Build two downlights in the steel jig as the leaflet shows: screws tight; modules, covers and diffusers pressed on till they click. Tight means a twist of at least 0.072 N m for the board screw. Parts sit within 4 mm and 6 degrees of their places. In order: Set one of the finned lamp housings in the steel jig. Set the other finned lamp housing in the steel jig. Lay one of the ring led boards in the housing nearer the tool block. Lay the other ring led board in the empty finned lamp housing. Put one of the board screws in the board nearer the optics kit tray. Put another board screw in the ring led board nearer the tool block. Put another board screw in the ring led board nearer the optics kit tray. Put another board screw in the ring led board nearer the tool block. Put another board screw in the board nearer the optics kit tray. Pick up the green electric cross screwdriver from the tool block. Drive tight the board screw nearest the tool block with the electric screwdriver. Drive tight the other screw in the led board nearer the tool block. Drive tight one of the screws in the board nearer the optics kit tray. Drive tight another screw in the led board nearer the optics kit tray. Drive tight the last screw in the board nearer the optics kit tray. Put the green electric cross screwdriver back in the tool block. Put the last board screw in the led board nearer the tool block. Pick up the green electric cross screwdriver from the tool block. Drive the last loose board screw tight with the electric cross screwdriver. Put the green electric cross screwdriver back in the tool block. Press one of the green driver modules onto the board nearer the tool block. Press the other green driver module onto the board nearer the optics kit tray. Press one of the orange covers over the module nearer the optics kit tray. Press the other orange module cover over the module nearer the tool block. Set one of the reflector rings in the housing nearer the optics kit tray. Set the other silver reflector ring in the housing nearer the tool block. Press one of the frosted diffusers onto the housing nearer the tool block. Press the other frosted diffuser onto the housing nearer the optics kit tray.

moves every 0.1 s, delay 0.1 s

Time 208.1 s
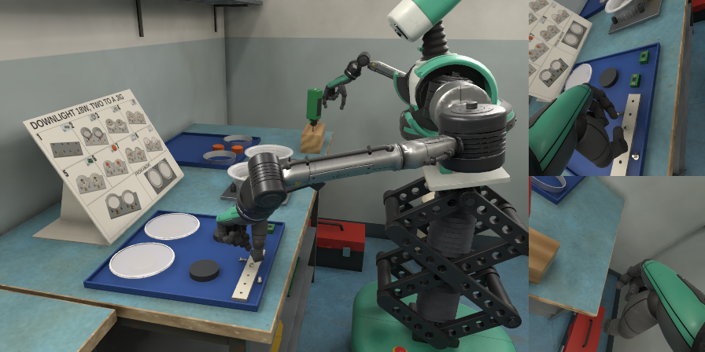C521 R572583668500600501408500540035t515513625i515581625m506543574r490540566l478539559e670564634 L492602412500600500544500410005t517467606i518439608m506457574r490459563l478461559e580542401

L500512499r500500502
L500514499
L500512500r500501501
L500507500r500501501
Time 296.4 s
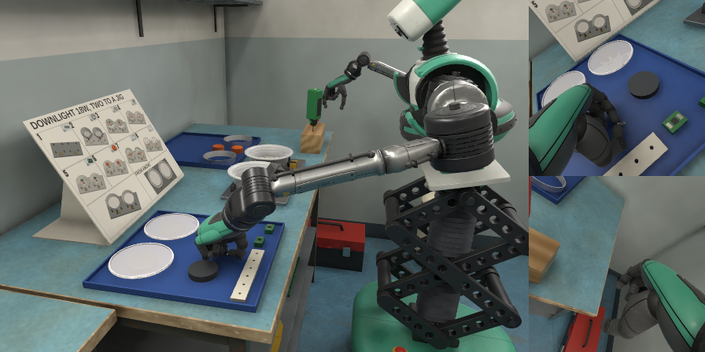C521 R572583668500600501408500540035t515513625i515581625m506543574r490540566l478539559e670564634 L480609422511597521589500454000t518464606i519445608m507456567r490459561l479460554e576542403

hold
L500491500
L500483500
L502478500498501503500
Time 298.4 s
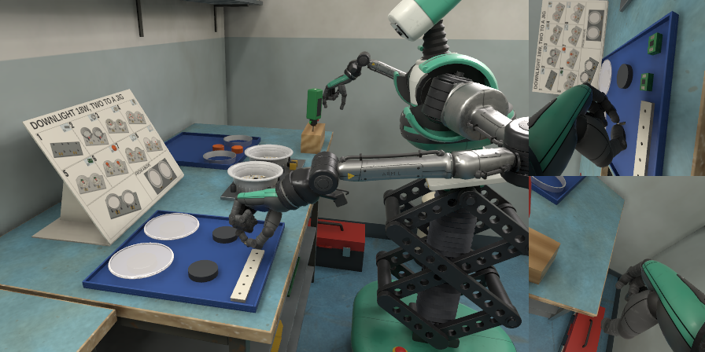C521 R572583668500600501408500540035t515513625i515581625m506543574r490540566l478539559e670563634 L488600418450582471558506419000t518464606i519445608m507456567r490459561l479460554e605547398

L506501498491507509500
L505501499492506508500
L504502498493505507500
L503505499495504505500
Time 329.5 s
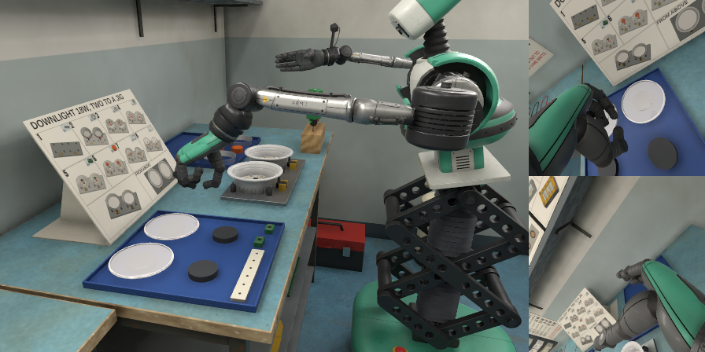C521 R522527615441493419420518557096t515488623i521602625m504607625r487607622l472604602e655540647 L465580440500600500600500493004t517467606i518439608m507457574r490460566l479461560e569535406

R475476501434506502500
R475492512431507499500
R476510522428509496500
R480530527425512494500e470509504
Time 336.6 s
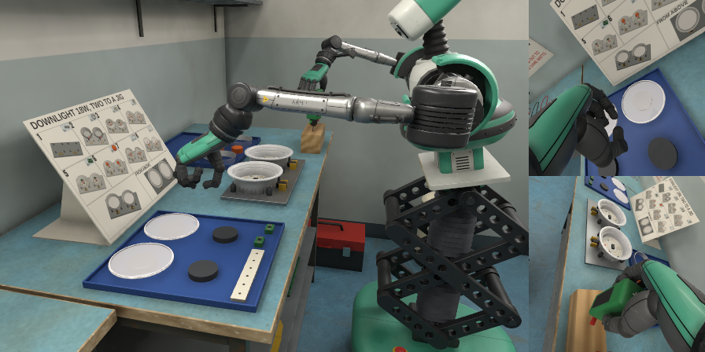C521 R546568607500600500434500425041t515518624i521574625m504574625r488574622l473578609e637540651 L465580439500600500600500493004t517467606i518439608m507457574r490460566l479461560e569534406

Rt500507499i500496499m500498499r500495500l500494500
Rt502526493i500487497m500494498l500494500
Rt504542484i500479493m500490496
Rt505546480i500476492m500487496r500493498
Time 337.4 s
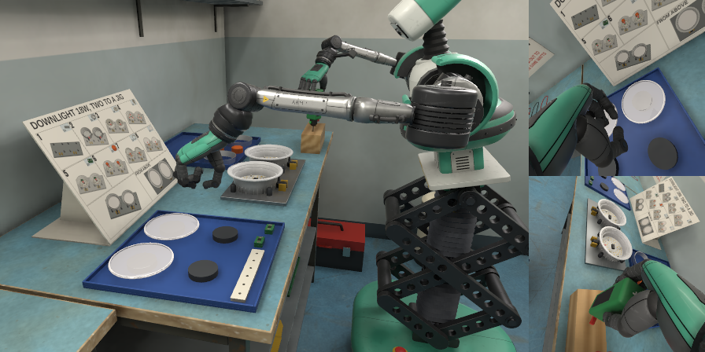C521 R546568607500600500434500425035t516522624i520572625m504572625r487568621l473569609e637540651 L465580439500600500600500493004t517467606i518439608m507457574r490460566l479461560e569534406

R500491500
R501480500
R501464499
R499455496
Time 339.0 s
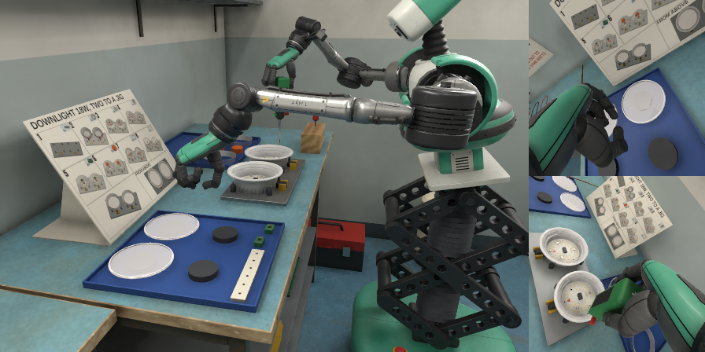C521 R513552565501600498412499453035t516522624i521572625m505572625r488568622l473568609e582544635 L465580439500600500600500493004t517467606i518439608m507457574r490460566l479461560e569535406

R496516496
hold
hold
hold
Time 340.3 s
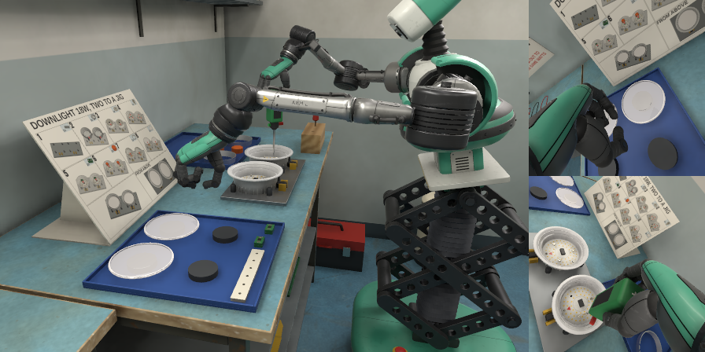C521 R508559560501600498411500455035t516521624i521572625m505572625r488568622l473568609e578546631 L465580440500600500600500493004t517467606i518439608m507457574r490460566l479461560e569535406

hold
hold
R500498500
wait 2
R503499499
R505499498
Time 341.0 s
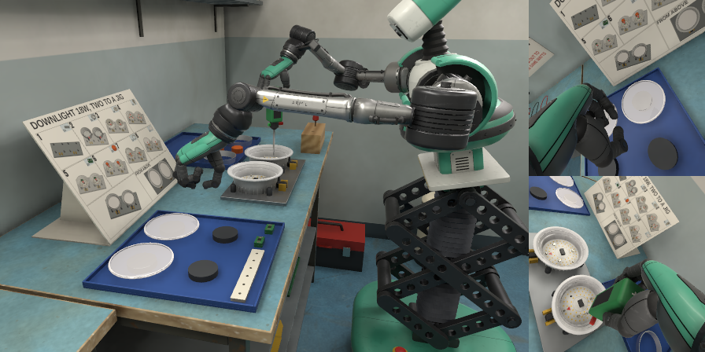C521 R508559560501600498411500455035t516521624i521572625m505572625r488568622l473568609e578546631 L465580439500600500600500493004t517467606i518439608m507457574r490460566l479461560e569535406

R505500499
R504501499t501546479m500485495
R502502499
R501502500
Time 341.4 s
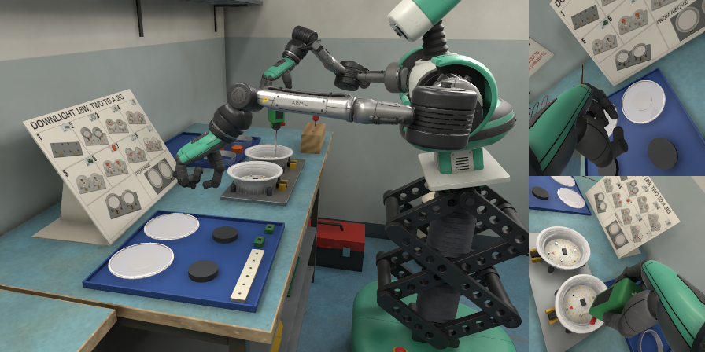C521 R510559559501600498410500455035t516521624i521572625m505572625r488568622l473568609e579547632 L465580440500600500600500493004t517467606i518439608m507457574r490460566l479461560e569535406

R500501500
R500501500
R500501500
R500501500
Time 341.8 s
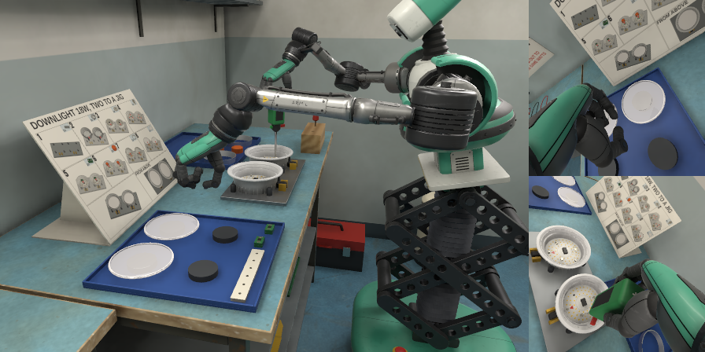C521 R510561559501600498411500455035t514521624i521572625m504572625r488569622l473568609e579547632 L465580440500600500600500493004t517467606i518439608m507457574r490460566l479461560e569535406

R500501500
R500501500
R500502500
Rt504546480
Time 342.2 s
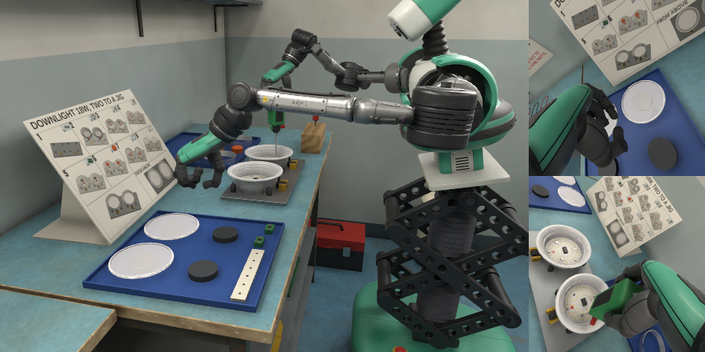C521 R510561559501600498411500455035t514521624i521572625m504572625r488569622l473568609e579548632 L465580439500600500600500493004t517467606i518439608m507457574r490460566l479461560e569535406

R500502500
R500499500
hold
hold
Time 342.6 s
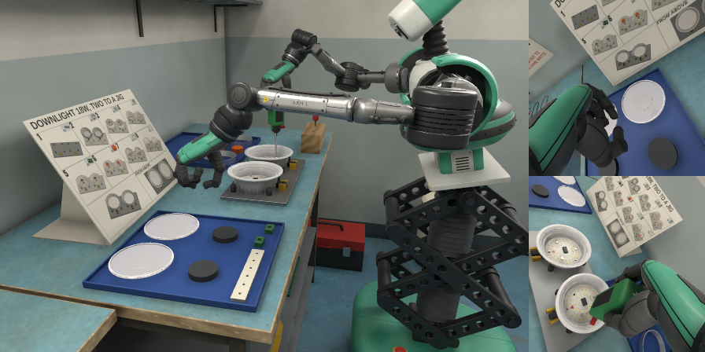C521 R510561559501600498411501455035t514521624i521572625m504572625r488569622l473568609e579548632 L465580439500600500600500493004t517467606i518439608m507457574r490460566l479461560e569535406

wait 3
R500501500
R500503500
R501505501t505546480r501492498
R500506501
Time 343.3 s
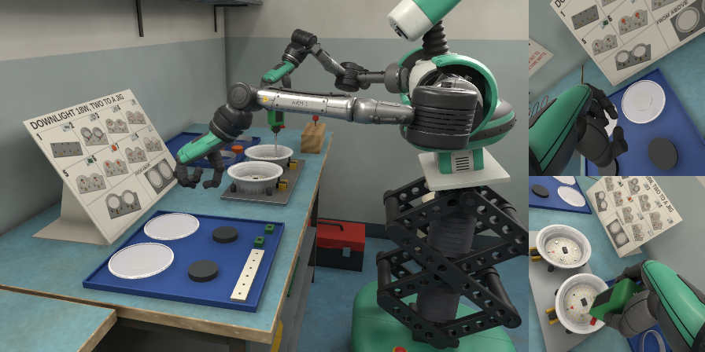C521 R509562559501600498411500455035t514521624i521572625m504572625r488569622l473568609e579548632 L465580439500600500600500493004t517467606i518439608m507457574r490460566l479461560e569535406

R500507500
hold
R500508501
hold
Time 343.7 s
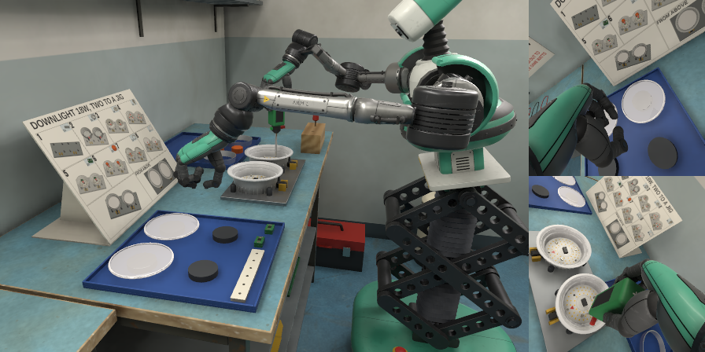C521 R510562559501600498411500455035t515521624i521572625m504572625r488568622l473568609e579548632 L465580439500600500600500493004t517467606i518439608m507457574r490460566l479461560e569535406

hold
hold
hold
R499508500
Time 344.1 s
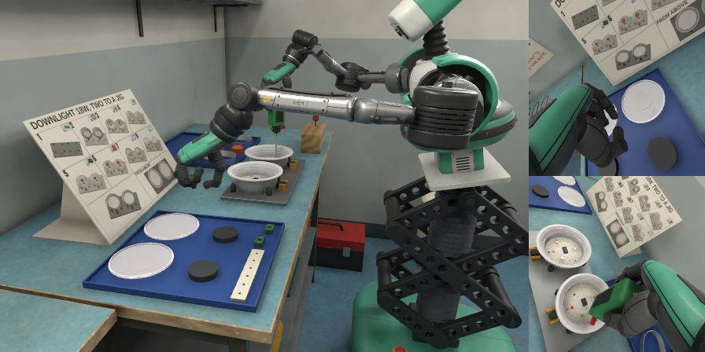C521 R510562559501600498411500455035t515521624i521572625m504572625r488568622l473568609e579548632 L465580439500600500600500493004t517467606i518439608m507457574r490460566l479461560e569535406

hold
hold
hold
R500508501
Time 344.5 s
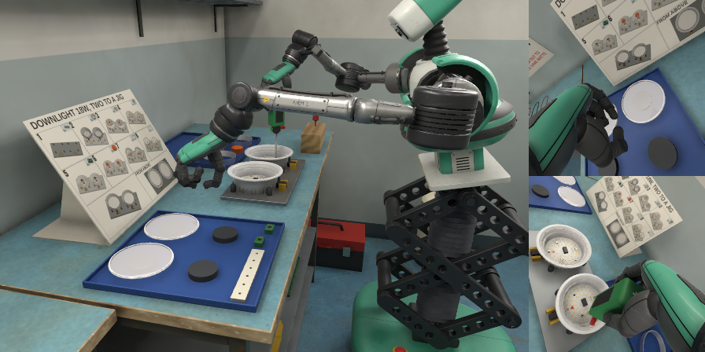C521 R510562559501600498411500455035t515521624i521572625m504572625r488568622l473568609e579548632 L466580439500600500600500493004t517467606i518439608m507457574r490460566l479461560e569535406

hold
hold
hold
R499508501
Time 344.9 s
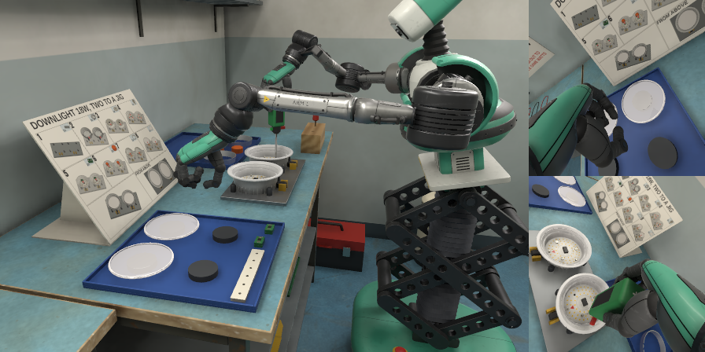C521 R510562559501600498411500455035t515521624i521572625m504572625r488568622l473568609e579548632 L466580439500600500600500493004t517467606i518439608m507457574r490460566l479461560e569535406

hold
hold
R500508501
hold
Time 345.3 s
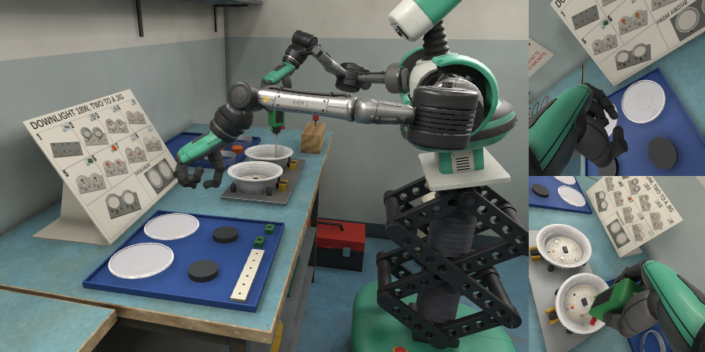C521 R510562559501600498411500455035t515521624i521572625m504572625r488568622l473568609e579549632 L465580439500600500600500493004t517467606i518439608m507457574r490460566l479461560e569535406

hold
R499508501
hold
hold
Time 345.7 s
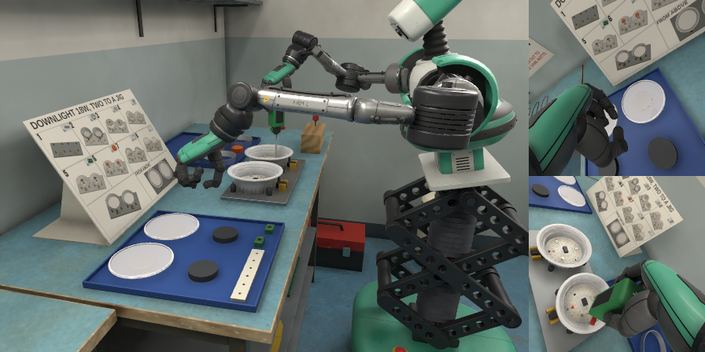C521 R510563559501600498411500455035t515521624i521572625m504572625r488568622l473568609e579549632 L465580439500600500600500493004t517467606i518439608m507457574r490460566l479461560e569535406

R500509500
hold
R500508501500501499500
R499508501t509546479i499475491
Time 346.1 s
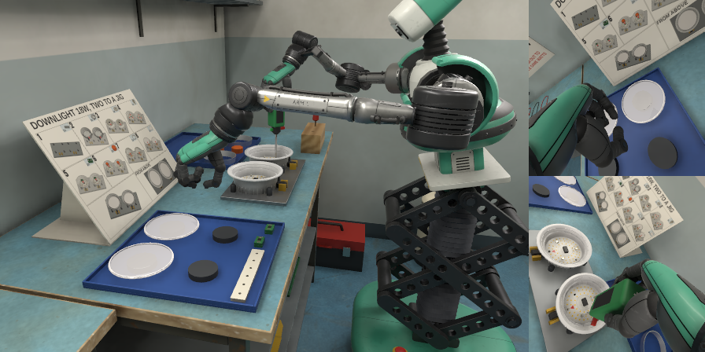C521 R510563559500600498411500455035t512521624i521571625m505573625r488570622l473568609e579549632 L466580439500600500600500493004t517467606i518439608m507457574r490460566l479461560e569535406

hold
Rt518547479i498478492m499482494r501491497
R498508503t527547480i497481494
Rt528547479m497481494
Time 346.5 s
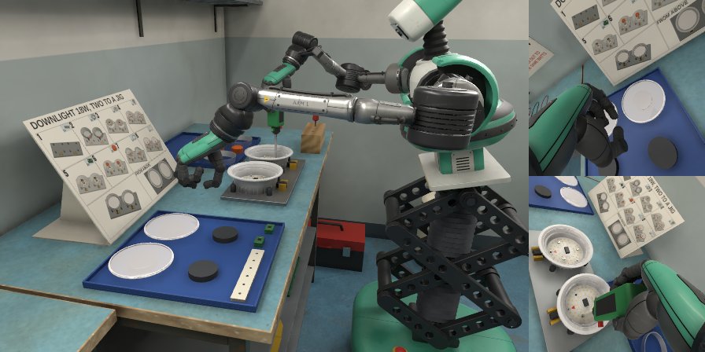C521 R510563559500600498411499454033t499522622i523566624m507574625r488568622l473568609e580549632 L466580439500600500600500493004t517467606i518439608m507457574r490460566l479461560e569535406

R499509502t529548478
hold
hold
R499509502501495499500
R499508502501487499500
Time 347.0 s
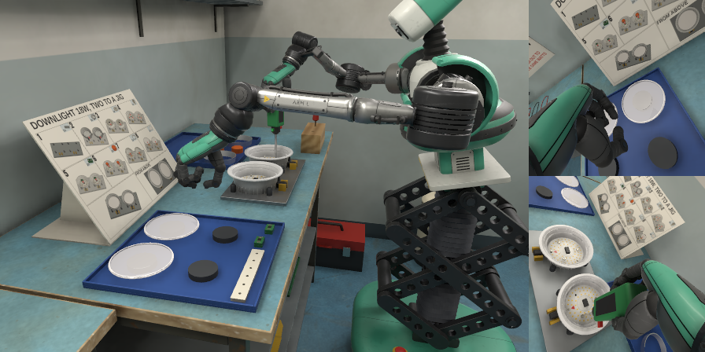C521 R510563559500600498412499453034t500521622i522566625m506574625r487568622l473568609e580549632 L466580439500600500600500493004t517467606i518439608m507457574r490460566l479461560e569535406

R499508502500483499500
R500508501500483499500t525548477i498478492r501494498
R500507501500482499500
R500507500501482499500t520548477i498474491m499482494
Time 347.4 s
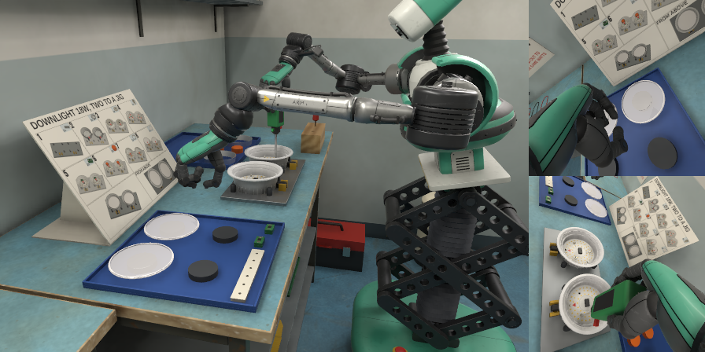C521 R510563560500600498424499435035t508521623i522569625m505574625r487566621l473568609e580550632 L465580440500600500600500493004t517467606i518439608m507457574r490460566l479461560e569535406

R500506500501482499500
R500505500500481499500t515547478i498472490r500498500
R500504500500481500500t512546478r500501501
R500503500500482500500i499470490m500484495r500504502
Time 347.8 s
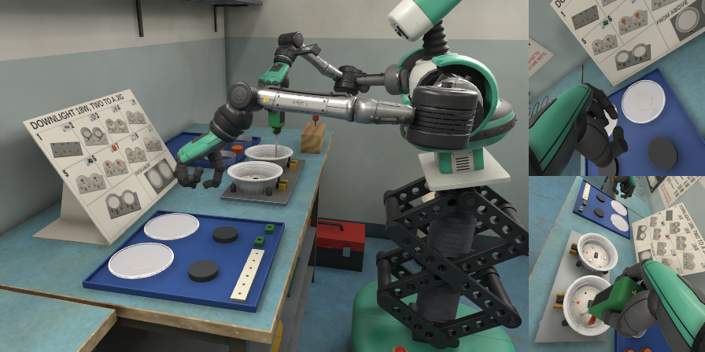C521 R510563560502600499445500417035t519522624i521572626m504572625r488561620l473568609e577551630 L465580439500600500600500493004t517467606i518439608m507457574r490460566l479461560e569535406

R500503500501489500500t506544479i501469489r500509502
Rt503543480
Rt500542480
Rm501487496r501496499
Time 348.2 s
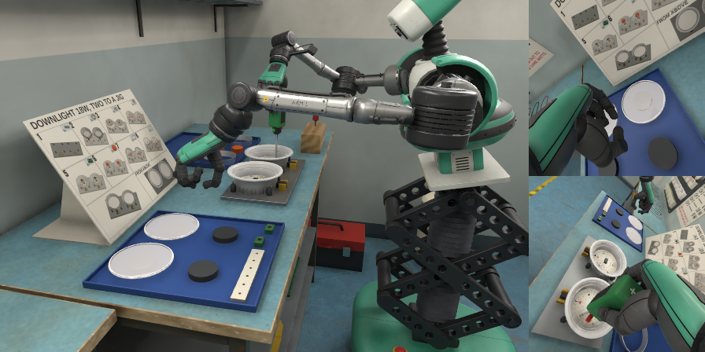C521 R510563560501600499464500407033t527524623i520574626m503571625r487565621l473568609e575552628 L465580439500600500600500493004t517467606i518439608m507457574r490460566l479461560e569535406

R501503501500500499500
R500502501500496499500t499543480i499469489
R500501501500493499500t497543481m501486495r500498499
R500501501501495499500
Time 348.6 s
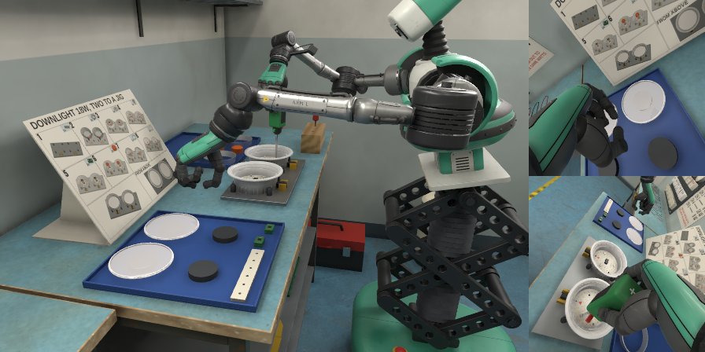C521 R510563560501600499465500406033t526524624i521574626m503571625r488564621l473568609e575552627 L465580439500600500600500493004t517467606i518439608m507457574r490460566l479461560e569535406

Rt495542481r501500500
R500501501500500500500
Rt494543480r500499500
hold
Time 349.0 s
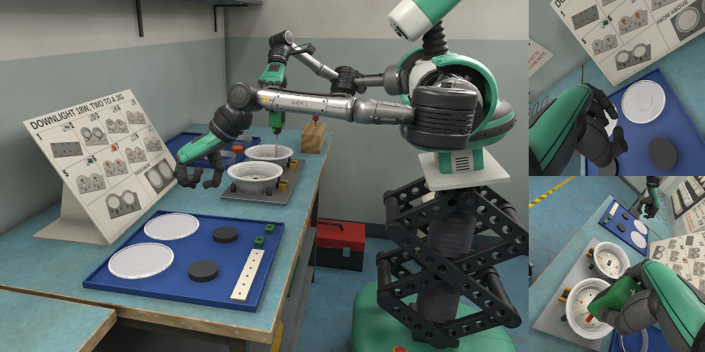C521 R510563560502600499471500404033t525524624i518574625m503570625r488564621l473568609e574552626 L465580439500600500600500493004t517467606i518439608m507457574r490460566l479461560e569535406

Rt493543480
hold
R500500500501503500500t493543481
R500499500501505500500
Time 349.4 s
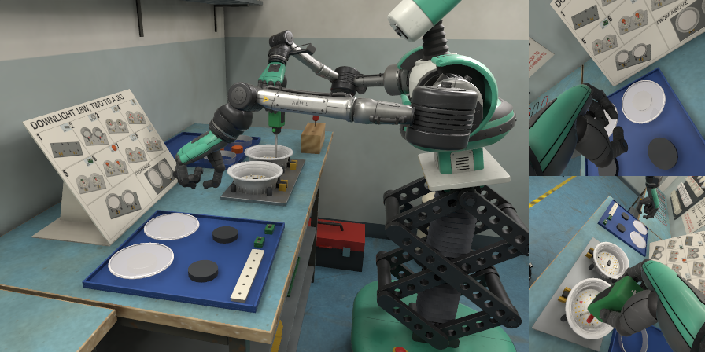C521 R510563560502600499470500404034t522523624i518574625m503571625r487565621l473568609e574552627 L465580439500600500600500493004t517467606i518439608m507457574r490460566l479461560e569535406

R501498500500504500500t494543480i502470490r502495498
hold
R500497500500501500500r502492497
R500496500500501500500
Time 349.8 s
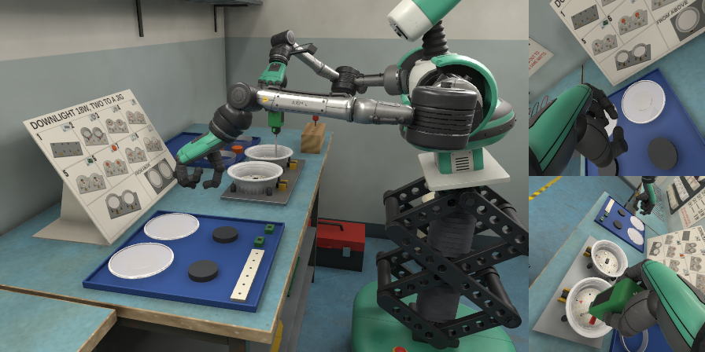C521 R510562560502600500466500406035t515522624i520572625m504572625r487568622l473568609e575552627 L465580440500600500600500493004t517467606i518439608m507457574r490460566l479461560e569535406

R500495500500501500500i500473491r501491497
R501494500
hold
hold
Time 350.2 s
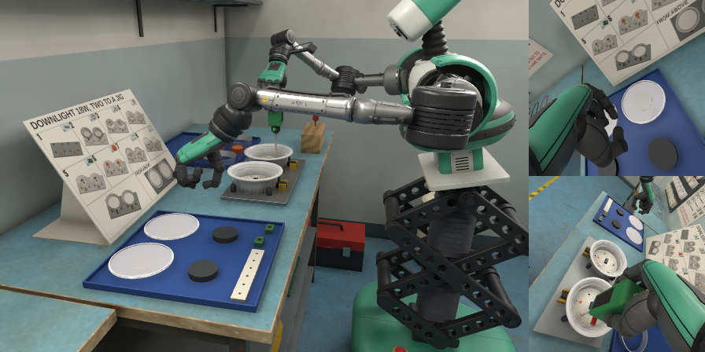C521 R510562560502600500464500407036t513521624i520571625m504572625r487568622l473568609e575551627 L465580440500600500600500493004t517467606i518439608m507457574r490460566l479461560e569535406

hold
R500500500e501497502
R500501500t503546480
R501502500
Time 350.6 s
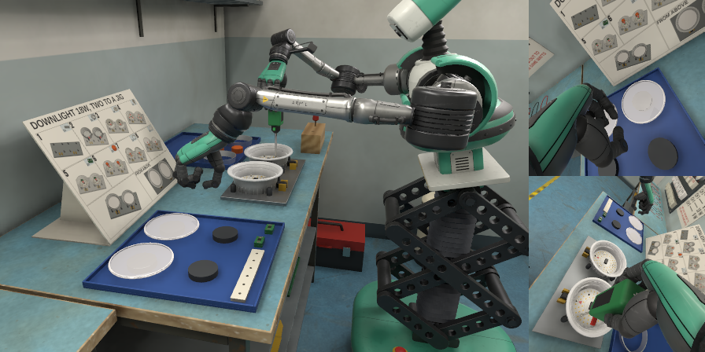C521 R510562560502600499464500407036t513521624i521571625m504572625r487568622l473568609e575551628 L465580439500600500600500493004t517467606i518439608m507457574r490460566l479461560e569535406

R501501500
hold
hold
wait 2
R500500500
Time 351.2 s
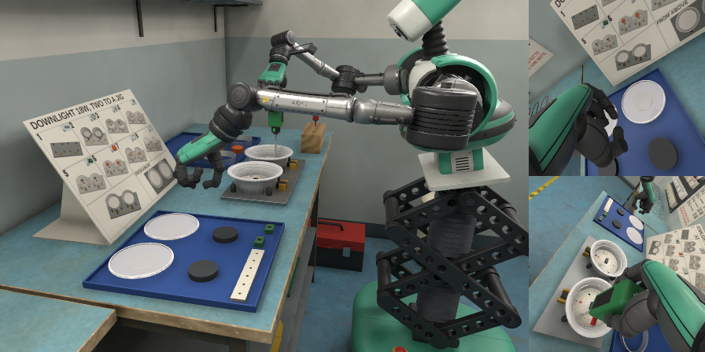C521 R510562560502600500464500407036t513521624i521571625m504572625r487568622l473568609e575551628 L465580439500600500600500493004t517467606i518439608m507457574r490460566l479461560e569535406

hold
Rt504546480i499474491
R501500500
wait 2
R500499500500494500500
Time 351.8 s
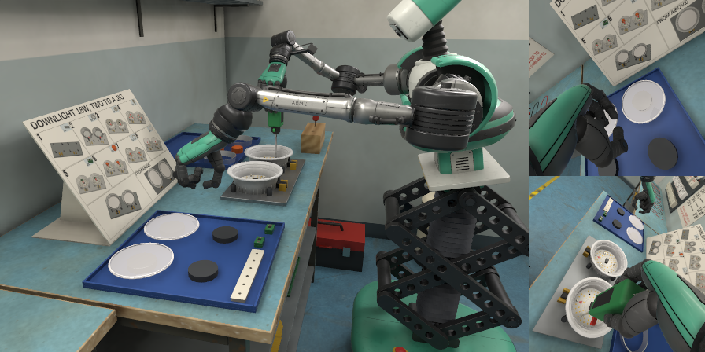C521 R510563560502600500464500407036t513521624i519571625m504572625r487568622l473568609e575551628 L465580439500600500600500493004t517467606i518439608m507457574r490460566l479461560e569535406

R500499500500488500500
R500498500500490500500
R501497500
R501496500500500501500
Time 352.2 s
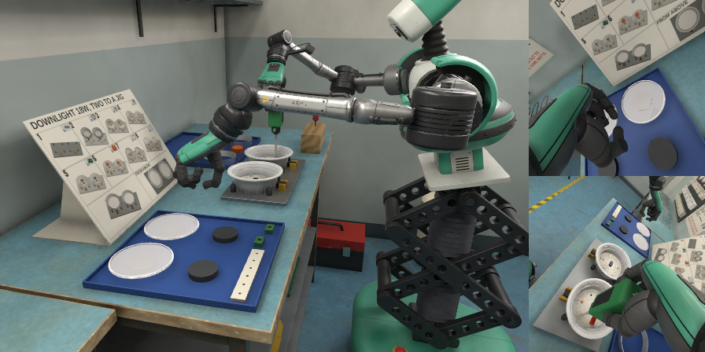C521 R510562560503600500475500403035t516521624i519571625m504571625r487567621l473568609e574551626 L465580440500600500600500493004t517467606i518439608m507457574r490460566l479461560e569535406

R501495500
R500494500
R500494500500501500500
hold
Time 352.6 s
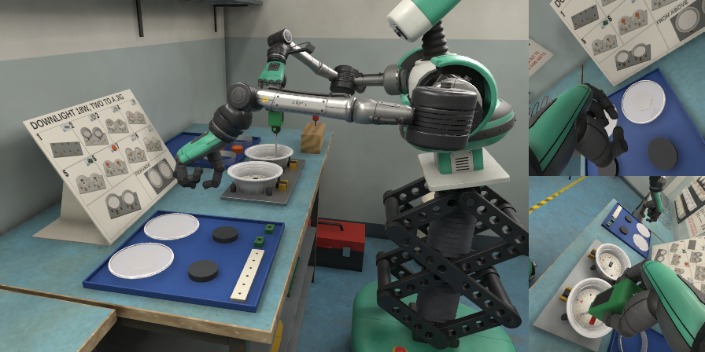C521 R510562560502600500475500403035t516521624i519571625m504571625r487567621l473568609e574550626 L465580440500600500600500493004t517467606i518439608m507457574r490460566l479461560e569535406

R501497500
hold
hold
R501500500
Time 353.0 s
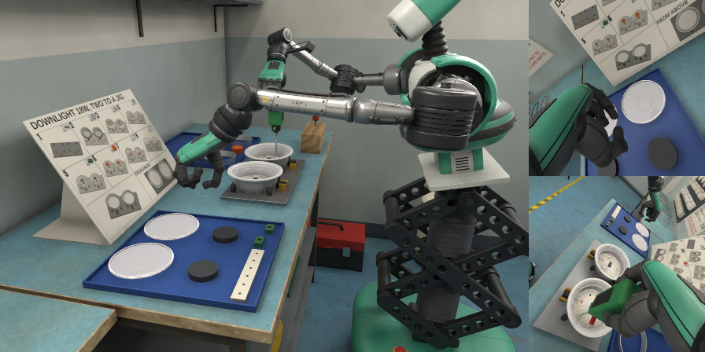C521 R510561560502600500474500404035t516521624i519571625m504571625r487567621l473568609e574550626 L465580440500600500600500493004t517467606i518439608m507457574r490460566l479461560e569535406

R500502500
R500503500
hold
R501500500
